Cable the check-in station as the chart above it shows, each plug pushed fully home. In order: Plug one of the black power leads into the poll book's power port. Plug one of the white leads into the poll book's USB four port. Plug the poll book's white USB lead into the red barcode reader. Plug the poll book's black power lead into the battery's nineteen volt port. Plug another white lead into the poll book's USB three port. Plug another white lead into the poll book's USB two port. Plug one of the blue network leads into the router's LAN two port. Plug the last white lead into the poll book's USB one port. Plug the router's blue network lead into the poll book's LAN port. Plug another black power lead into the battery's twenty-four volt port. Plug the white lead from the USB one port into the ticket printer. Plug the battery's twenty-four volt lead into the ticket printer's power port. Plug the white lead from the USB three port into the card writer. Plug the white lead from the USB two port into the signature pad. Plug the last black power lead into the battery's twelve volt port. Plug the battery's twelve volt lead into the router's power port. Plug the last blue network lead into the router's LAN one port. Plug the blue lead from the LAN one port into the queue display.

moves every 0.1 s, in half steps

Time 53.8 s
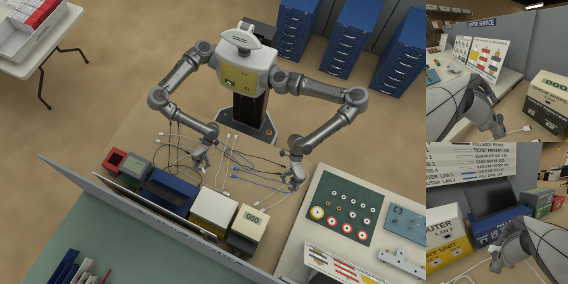C564 R462931418518576438404500473001t518539622i519566623m507548568r489546560e412850485 L572900381455585472445499584015t516471622i518427624m507453580r489456571e651830460

R385502561503550501500t505536478
R385500561503550501500t505535478
R386500558501550502500t505535478e460504536
R384506555501550502500t505535478e461508538
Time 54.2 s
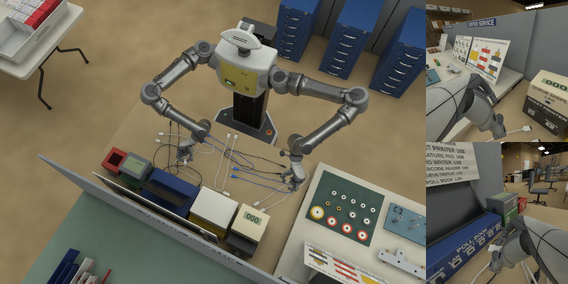C564 R437932431495577436400501509001t518540622i519566623m507548568r489546560e402851494 L572900381455585472446499584015t516471622i518427624m507453580r489456571e651831460

R386516541501550502500t505535478e467516533
R391530524500548500500t505535478e476528524
R411546497500542500500t505535478
R435556475501534502500t504532481i508465475
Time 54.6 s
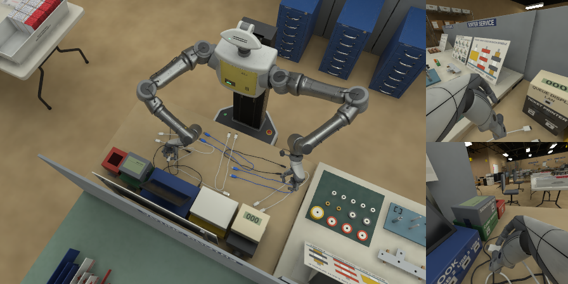C564 R414938435474577441409501541001t518540622i519567623m507548568r489546560e397856499 L572900381455585471445500584015t516471622i518427624m507453580r489456571e651831460

R458552463501520502500t505535478i509462471
R474542466t505535478i509462472
R486522482t504535478
Rt504535478
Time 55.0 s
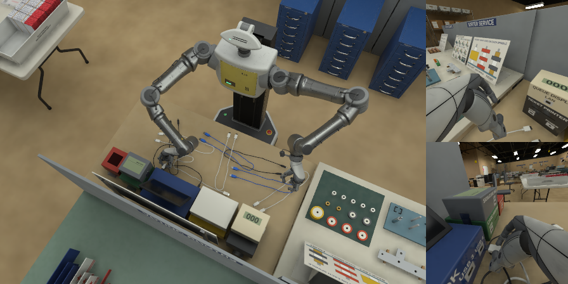C564 R408947429468577445413500549001t518540622i518567623m507548568r489546560e400863496 L572900380455585472445499584015t516471622i518427624m507453580r489456571e651831460

Rt504533480i509464474m500501499
Rt503528484i507467479m500501498r500501499
R501500502497498499500t502523488i506471484m500501497r500501498
R504500500493494499500t501518491i505476488
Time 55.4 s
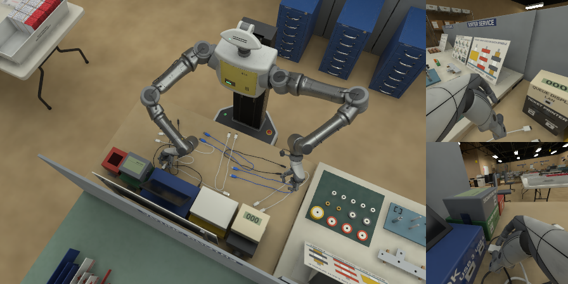C564 R408947429469577444413500549002t518539622i519566623m507549566r489547559e400863496 L572900381455585472445499584015t516471622i518427624m507453580r489456571e651831460

R504498500490492498500t501516493i504479490m500500499
R501498497493494499500t501518492i504481490m500500501r500500501
R498498496t501519492m500500502
R498498496t501519492
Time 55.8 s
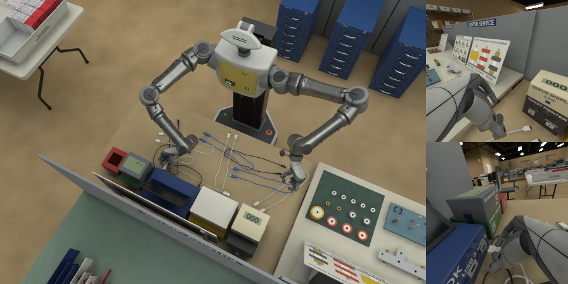C564 R408947428472574439411503545003t518538622i519565623m507549566r489547559e399863497 L572900381455585472445499584015t516471622i518427624m507453580r489456571e651831460

R499498498t501519492m500499501
Rt501519492
Rt501519492
Rt501519492
Rt501519492
Rt501519492r500500501
R496496502t501519492
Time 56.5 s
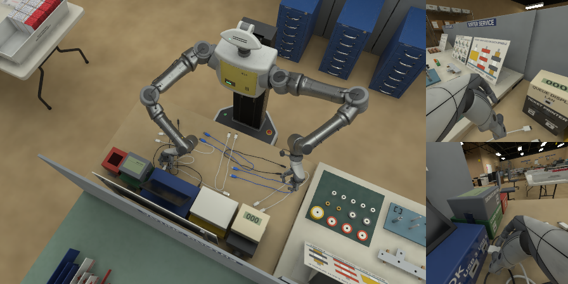C564 R408947427472574439411503545003t518538622i519565623m507549567r489547560e399863497 L572900381455585472445499584015t516471622i518427624m507453580r489456571e651831460

R493494504t501518492
Rt501518492
R496498502t501519492
R497500499t501519492
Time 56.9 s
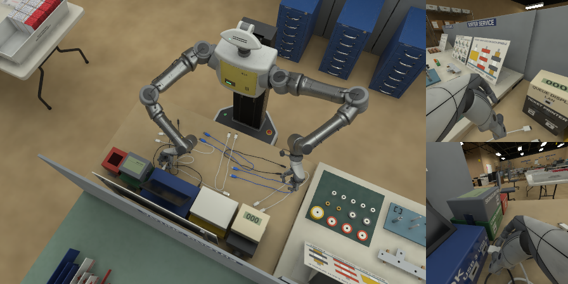C564 R407946427472574439411503545003t518537622i519564623m507549567r489547560e398862497 L572900381455585472445499584015t516471622i518427624m507453580r489456571e651831460

R498498496t501519492
R496498497t501519492
R496498497t501519492
Rt501521491i504480489m500500501
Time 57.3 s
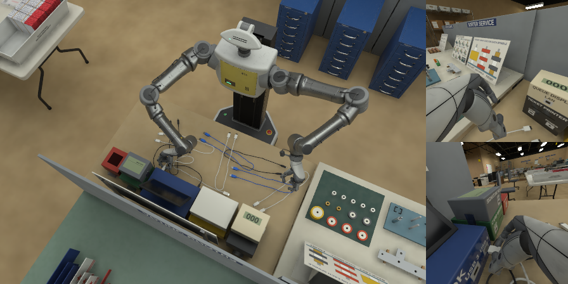C564 R407946426472574439411503545003t518537622i519564623m507549567r489547560e399862497 L572900381455585472445499584015t516471622i518427624m507453580r489456571e651831460

Rt502525489i505476486
Rt502528486i506473483
Rt503532484i507470480
Rt504537479i508466474
Rt505538478i509465473
R497500499t505538478
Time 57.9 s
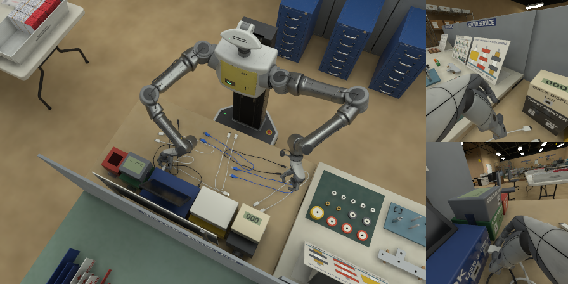C564 R407946426472574439411503545002t518538622i519565623m507549568r489547560e399862497 L572900381455585472445499584015t516471622i518427624m507453580r489456571e651831460

R495500496t504537478
R495500494t504537478i509464472
R490498489t504537478
R487498484t504537478
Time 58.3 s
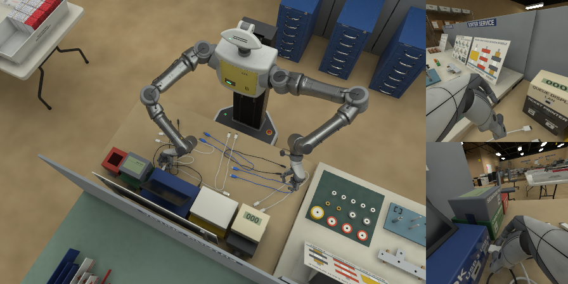C564 R407947426472574439411503545002t518539622i519566622m507549568r489547560e399863497 L572900381455585471445499584015t516471622i518427624m507453580r489456571e651831460

R485498480t505537478i509464474
R484498477t505537478
Rt505537478
Rt505537478
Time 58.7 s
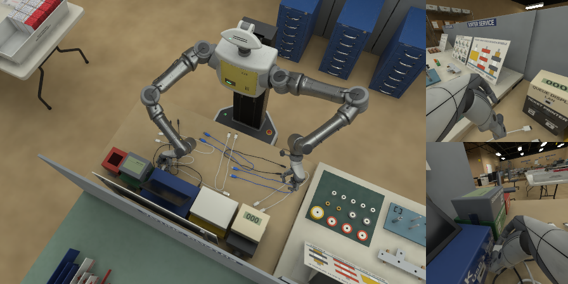C564 R406947423472574439411503545002t518539622i519566622m507549568r489547560e400863496 L572900381455585472445499584015t516471622i518427624m507453580r489456571e651831460

Rt505536478
Rt505536478
Rt505536478
R497498499t505536478
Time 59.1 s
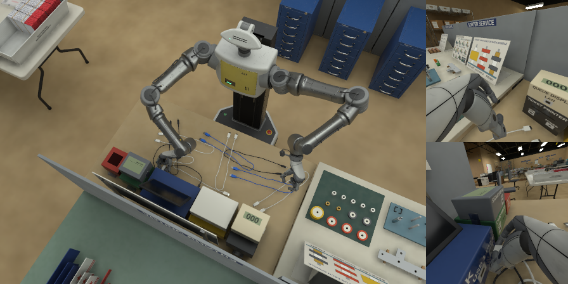C564 R406947423472574439411503545001t518539621i519566622m507549568r489547560e399863496 L572900381455585472445499584015t516471622i518427624m507453580r489456571e651831460

R499498503t505536478
R501500506t505536478
R503500510t505536478
Rt504533481i508465477m500500499
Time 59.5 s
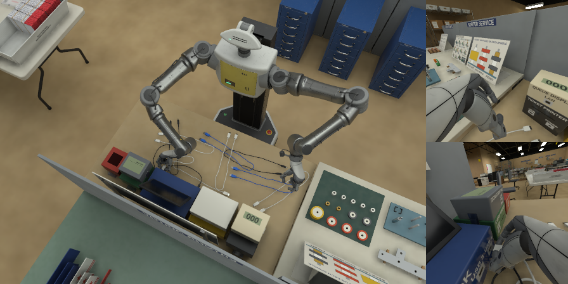C564 R406947424472574439411503545001t518540622i518566622m507549568r489547560e399863496 L572900380455585472445499584015t516471622i518427624m507453580r489456571e651831460

Rt504529484i507468481m500501498r500500499
Rt503524488i506473486m500501497r500501498
Rt502519491i505477489
Rt502517493i504480492m500500499r500500499
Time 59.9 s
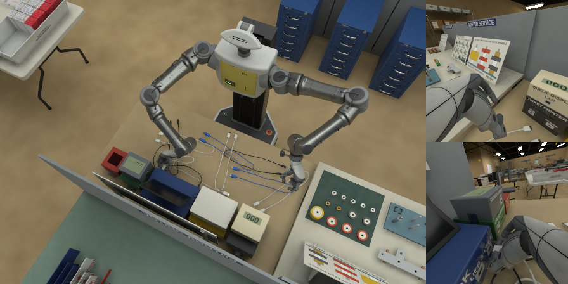C564 R406947424472574439411503545002t518539622i519565623m507549565r489548559e399863496 L572900381455585472445499584015t516471622i518427624m507453580r489456571e651831460

Rt502517492i504481491m500500501r500499500
R500498504t502518492m500499502r500499501
R503498510t502518492i504480490
R506498515t502519492
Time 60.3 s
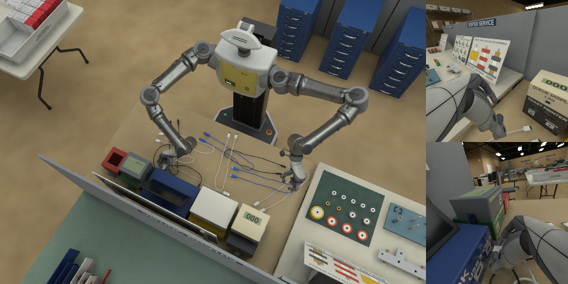C564 R407947425472574439411503545002t518538622i519565623m507549567r489547560e399863497 L572900381455585472445499584015t516471622i518427624m507453580r489456571e651831460

R506498517t502519492m500500501
R507498514t502519492i504481490
R503498510t502519492
Rt502519492
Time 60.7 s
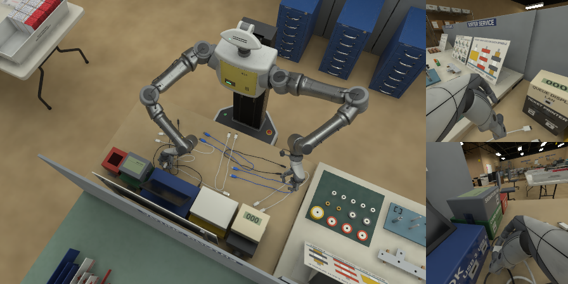C564 R408947427472574439411503545002t518538622i519565623m507549568r489547560e399863497 L572900381455585472445499584015t516471622i518427624m507453580r489456571e651831460

Rt502519492
Rt502519492
R500500500498502501500t502519492
R498502496494506510500t502519492
R494504492491508518500t502519492
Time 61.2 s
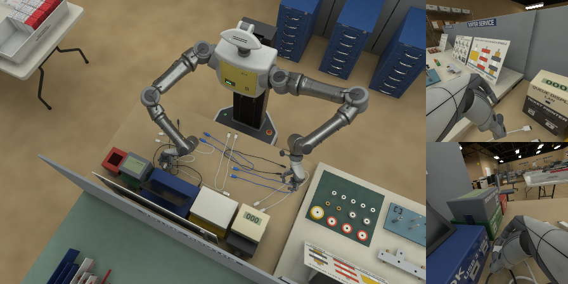C564 R407947426467571438412500547002t518538622i519565623m507549568r489547560e400864496 L572900381456585472445499584015t516471622i518427624m507453580r489456571e651831460

R495502491493506513500t502521491i504479489
R496500493t502519492i504481490
R494498496t502519492
Rt502519492
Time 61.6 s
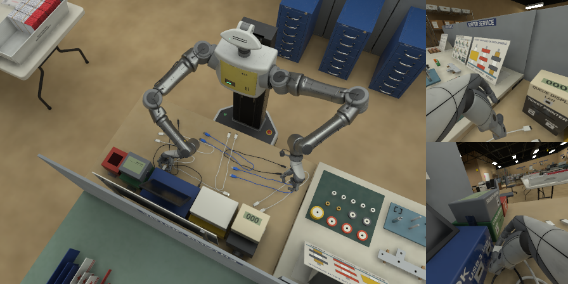C564 R406947424463568437413498549002t518538622i519565623m507549568r489547560e402866493 L572900381455585472445499584015t516471622i518427624m507453580r489456571e651831460

Rt502519492
Rt502519492
Rt502519492
Rt502519492
R498498501497500499500t502519492
R498500501494498496500t502519492
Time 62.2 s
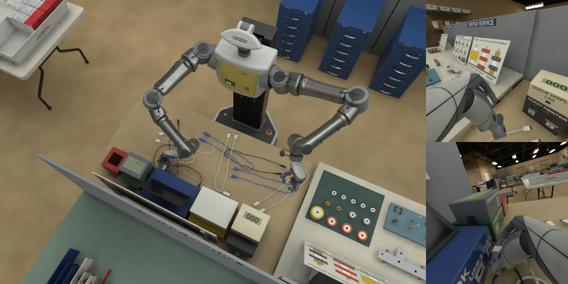C564 R406947424463568437413498549002t518538622i519565623m507549568r489547560e402866494 L572900381455585472445499584015t516471622i518427624m507453580r489456571e651831460

R496500500491496496500t502519492
R496498500t502519492
R495498498t502519492
R496498497t502519492
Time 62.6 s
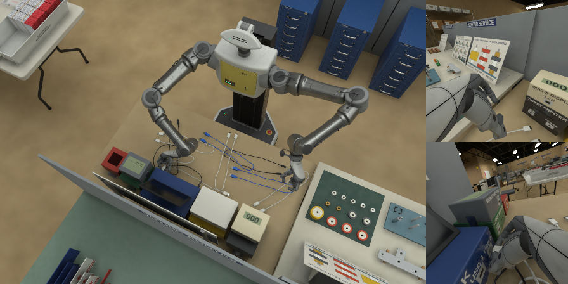C564 R405947423465566434412502547003t518538622i519565623m507549568r489547560e401866495 L572900381455585472445499584015t516471622i518427624m507453580r489456571e651831460

R498498496t502519492
Rt503523490i505477487
Rt503527487i506474484
Rt504530484i507471481
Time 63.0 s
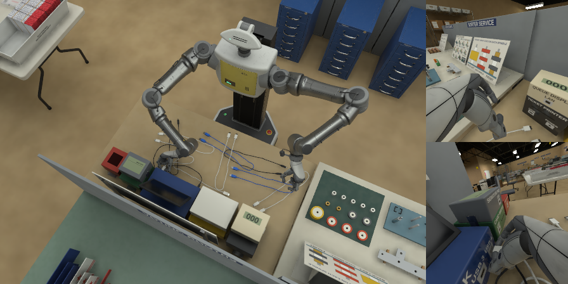C564 R405947423465566434412502548002t518538622i519564623m507549568r489547560e401866495 L572900381455585472445499584015t516471622i518427624m507453580r489456571e651831460

Rt504534482i507468478
R497498499t506538477i509465472
R496498497t505538477
R495498496t505538477
R495498494t505537477i509464473
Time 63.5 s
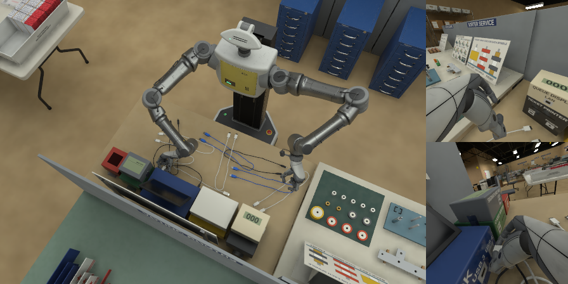C564 R405948423465566434412502547002t518539622i519566623m507549568r489547560e401866495 L572900381455585472445499584015t516471622i518427624m507453580r489456571e651831460

R492496493t505537478
R491496491t505537478
R490496489t505536478
R490496489t505536478
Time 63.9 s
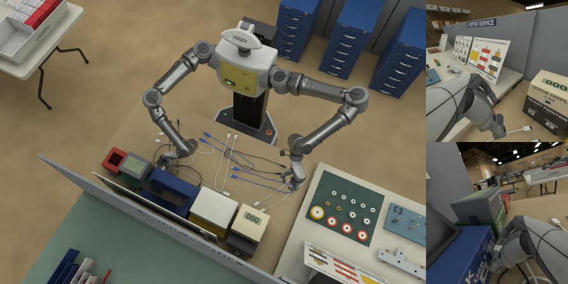C564 R405948422465566434412502547001t518540622i519566622m507549568r489547560e402866494 L572900381455585472445499584015t516471622i518427624m507453580r489456571e651831460

Rt505536478
Rt505536478i509463474
Rt505536478
Rt505536478
Rt505536478
Rt505536478
R493498495t505536479i509464475r500500501
R497498499t503525487i506472484m500499503r500499503
R500500504t500505497i502491496m500499506r500499505
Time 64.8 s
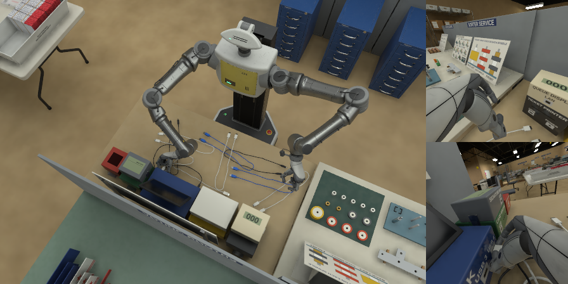C564 R405948422465566433412502547001t518540622i519566623m507548568r489546561e402866494 L572900381455585472445499584015t516471622i518427624m507453580r489456571e651831460

Rt499492500i500504501m500499511r500496508
Rt498491501i499506501m500499510r500498509
Rt498491501i498506501r500499508
R500496504504500498500t499496501r500500507
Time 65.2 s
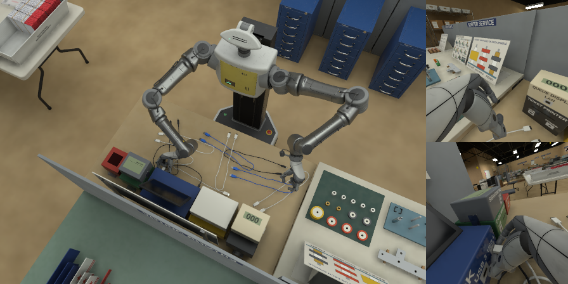C564 R405948422465566433412502547012t516531622i518571623m507547580r489543571e402866494 L572900381455585472445499584015t516471622i518427624m507453580r489456571e651831460

R500494509516502492500t500499500i500500501
R500492513526502489500t500501500i500499500
R501492515520500492500r500501500
R504494516r500501498
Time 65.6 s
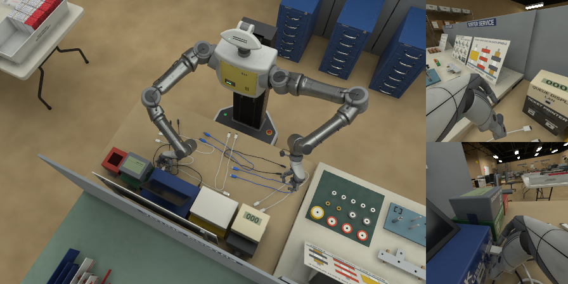C564 R406947424469576443412500548013t516530622i518571624m507547581r489543575e401863495 L572900381455585472445499584015t516471622i518427624m507453580r489456571e651831460

R502496513r500500497
hold
hold
hold
hold
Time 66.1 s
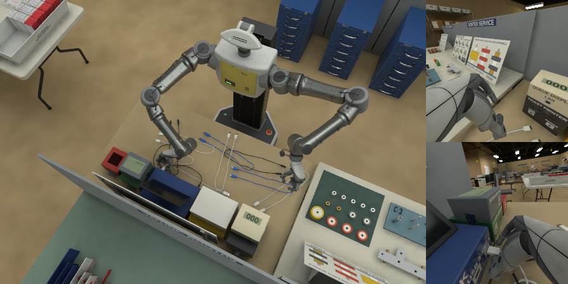C564 R406947425469577444412500548013t516530622i518571624m507547581r489543572e400863495 L572900381455585472445499584015t516471622i518427624m507453580r489456571e651831460

R499500503t500503500i500498500
Rt501505500i501495500
R499500503t501505500
Rt501506500i501495500
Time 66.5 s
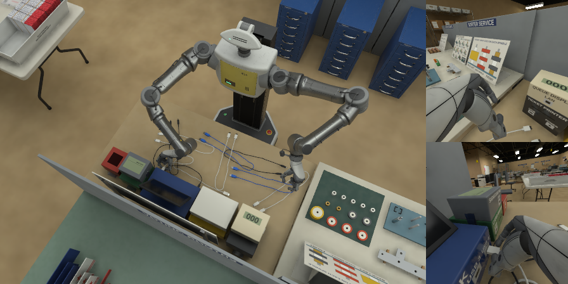C564 R406947425469577444412500548006t517534623i519567624m507547581r489543572e400863495 L572900381455585472445499584015t516471622i518427624m507453580r489456571e651831460

Rt500501500i500495500
Ri500495500
Rt501516494i502486493m500500498r500500498
R497498499t504531485i506474482m500500496r500500497
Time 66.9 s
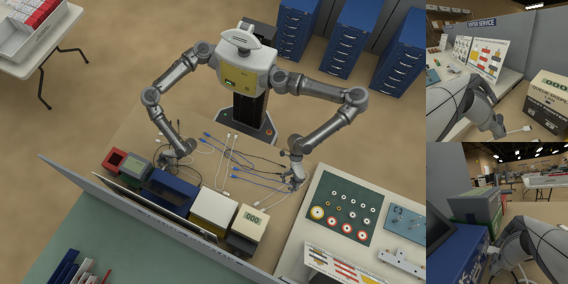C564 R406947425469577444412500548003t517536622i519563624m507547579r489543571e400863495 L572900381455585472445499584015t516471622i518427624m507453580r489456571e651831460

Rt506541476i509467472r500500497
R495496496t505539477i508467474m500500496r500500497
R494496492t505540477i508467473m500500497r500500497
R493496490t505539477m500500497r500500497
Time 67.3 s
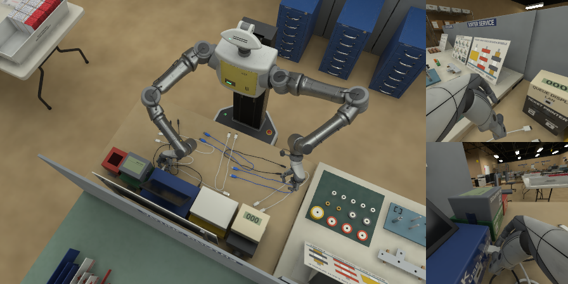C564 R406947425469577444412500548002t518538622i519564623m507547574r489543567e400863495 L572900381455585472445499584015t516471622i518427624m507453580r489456571e651831460

R490498489t505539477i508465473m500500497r500500497
R489498488t505538478m500500497r500501497
R489498488t505538478i508465474m500500497r500501497
R487498489t505538478m500500497r500501497
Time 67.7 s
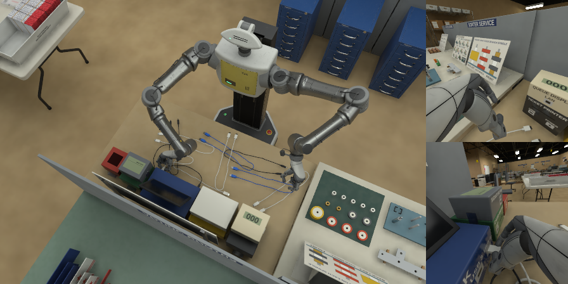C564 R406947424469577444412500548001t518538622i519565623m507547570r489544562e401863495 L572900381455585471445499584015t516471622i518427624m507453580r489456571e651831460

R487498489t505538478m500501497r500501498
Rt505538477
Rt505538477m500501499r500502499
R490498489t503530485i506472482r500501499
R495498498t501511496i502489495r500499500
R500498504t500499500i500500501
R501500506i500501500
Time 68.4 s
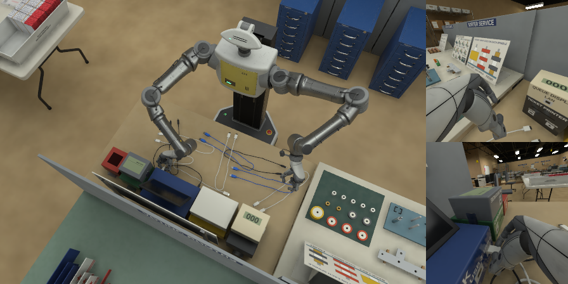C564 R406947425469577444412500548003t517537622i519565623m507548568r489545561e401863495 L572900380455585472445499584015t516471622i518427624m507453580r489456571e651831460

Ri500501500
R502498504t500500499i500501500
R503494505t500498500i500503500
R507472519t499494500i499506500m500499504r500500503
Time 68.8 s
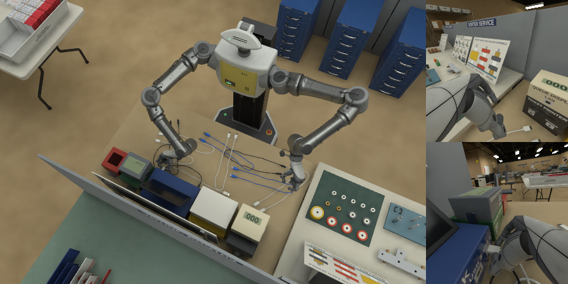C564 R406947425469577444412500548006t517535621i518568623m507548568r489545561e400863495 L572900381455585472445499584015t516471622i518427624m507453580r489456571e651831460

R516448535m500499507r500499506
R527438552500492500500i499502500m500499508r500499506
R538444561500480500500m499500507r500499506
R564458559500464500500r500500504
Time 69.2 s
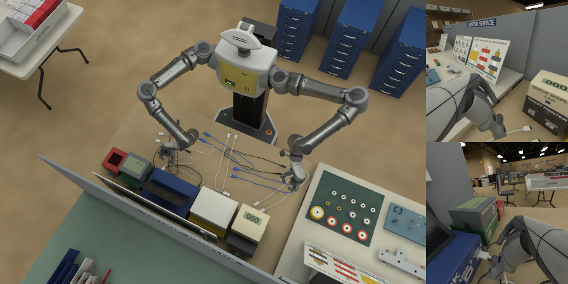C564 R412936434473577442409500542013t516530622i518572623m507547577r489543568e396854500 L572900381455585472445499584015t516471622i518427624m507453580r489456571e651831460

R593472545500452500500m500500503r500500503
R612486512500448500500
R621494481500444500500
R619498459500444500500
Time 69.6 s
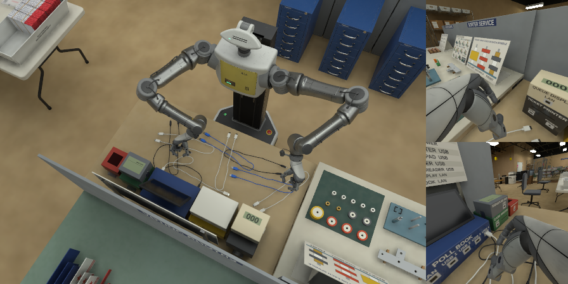C564 R435932437496577436400500506013t516529622i518572623m507546580r489543571e399850497 L572900381455585472445499584015t516471622i518427624m507453580r489456571e651831460

R615498448499444498500
R610496439499444498500
R605496428499442498500e536488470
R589496411499442498500e532484475
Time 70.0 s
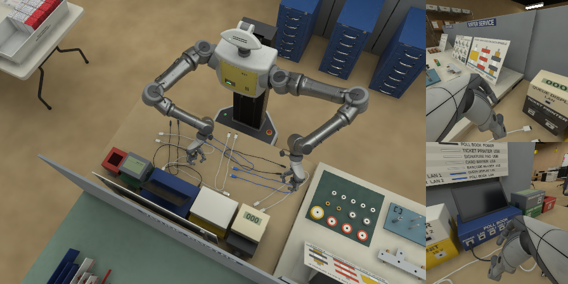C564 R460932424522577440406500465013t516529622i518572623m507546580r489543571e408848489 L572900381455585472445499584015t516471622i518427624m507453580r489456571e651831460

R576498398499442498500
R570512399499442498500
R569534411499444498500
R569544433499450498500
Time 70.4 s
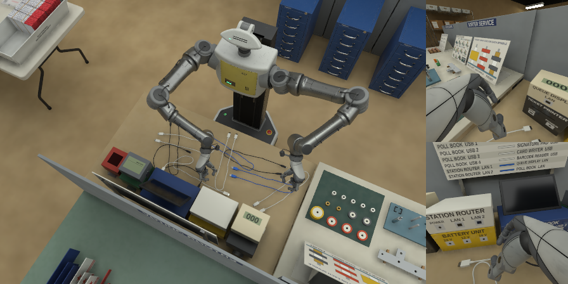C564 R478936403545577455428500430013t516529622i518572623m507546580r489543571e415849483 L572900381456585472445499584015t516471622i518427624m507453580r489456571e651830460

R568548456497456499500e544536468
R559544474497472499500
R548534484499486498500
R526518493
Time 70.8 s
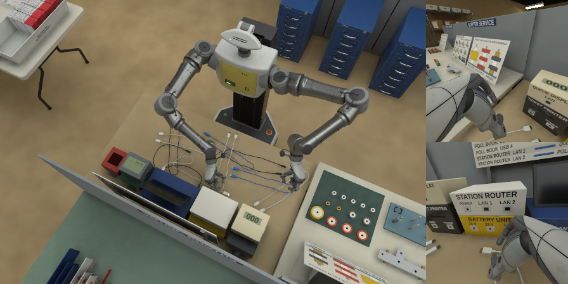C564 R491946396554577465446500416013t516529622i518572623m507546580r489543571e423856478 L572900381455585472445499584015t516471622i518427624m507453580r489456571e651831460

R507506501
hold
hold
hold
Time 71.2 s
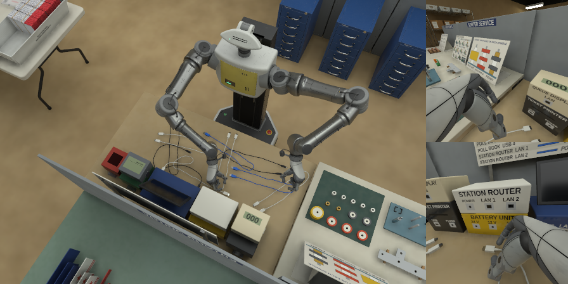C564 R492947396554576465446500416013t516529622i518572623m507546580r489543571e424857477 L572900381455585472445499584015t516471622i518427624m507453580r489456571e651831460

hold
R505500479498500501500
R511504461
R514514466
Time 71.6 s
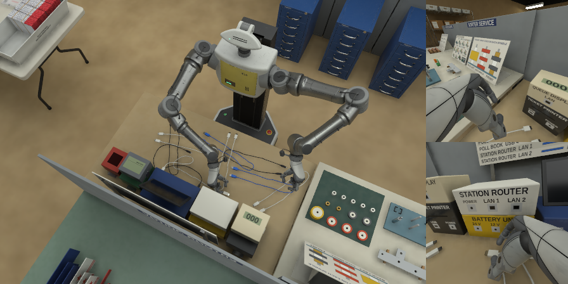C564 R494948391554576465446500416013t516529622i518572623m507546580r489543571e427858476 L572900381456585472445499584015t516471622i518427624m507453580r489456571e651831460

R512522485
R506522499
R500518504500498500500
R501512511500494500500
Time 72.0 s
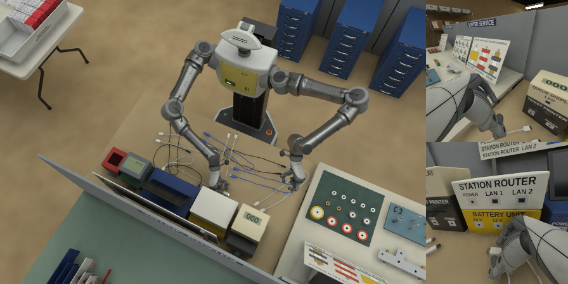C564 R495953390555577466447500415013t516529622i518572623m507546580r489543571e430862475 L572900381455585472445499584015t516471622i518427624m507453580r489456571e651831460

R506504515500490500500
R506500517500486500500
R506500517500486500500
R502504513i500500501
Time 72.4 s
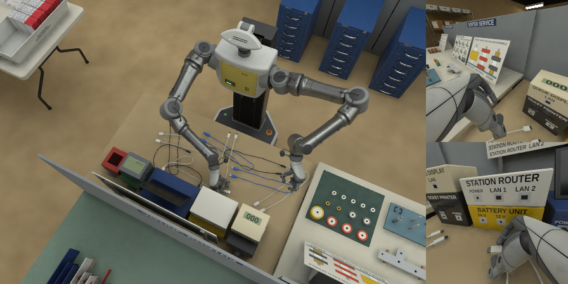C564 R497953393557577471455500411013t516529622i518572623m507546580r489543571e429862475 L572900381455585472445499584015t516471622i518427624m507453580r489456571e651831460

R501508506
R499506503500498500500
hold
hold
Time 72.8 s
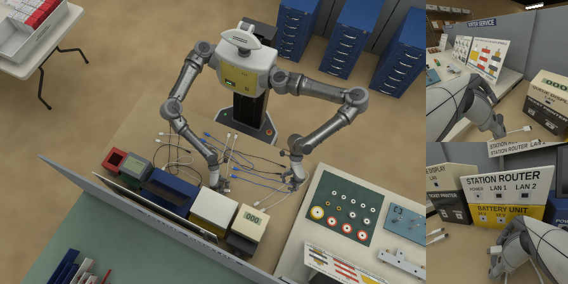C564 R497954393557577472456500410014t516529622i518572624m507547580r489543571e428863475 L572900381455585472445499584015t516471622i518427624m507453580r489456571e651831460

hold
R500498504
Ri500499500
R499500503t500503501i500495500
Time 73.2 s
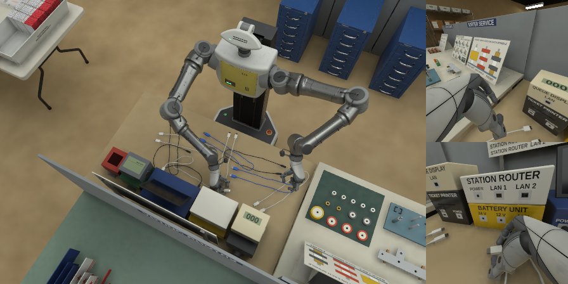C564 R497954393557577472456500410013t516530622i518572624m507547580r489543571e428863475 L572900381455585472445499584015t516471622i518427624m507453580r489456571e651831460

R499502503t501504501i501494500
Rt501505500i501494499
Rt501505500i501494500
Rt500501500i500498500
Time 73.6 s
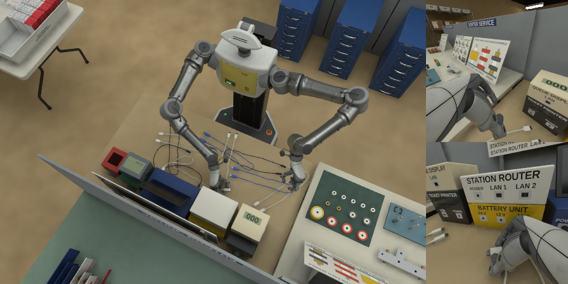C564 R497954393557577472456500410006t517534622i519566625m507547580r489543571e428863475 L572900381455585472445499584015t516471622i518427624m507453580r489456571e651831460

Rt501506498i501494497m500500499r500500499
Rt501511497i502489495m500500497r500500497
Rt501514496i502486494m500500496r500500497
Rt501513496r500500497
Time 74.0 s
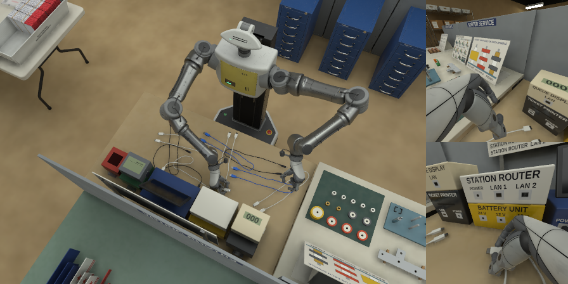C564 R497955393557577472456500410003t517536622i519564624m507547576r489543568e428863475 L572900381455585472445499584015t516471622i518427624m507453580r489456571e651831460

Rt501514495i502486493m500500497r500500497
R503484505t502522491i504479488m500500497r500500497
R503460510499502498500t502522491m500500497r500500497e502472499
R496434518497510499500t502518493i504483491m500500497r500501497e492450502
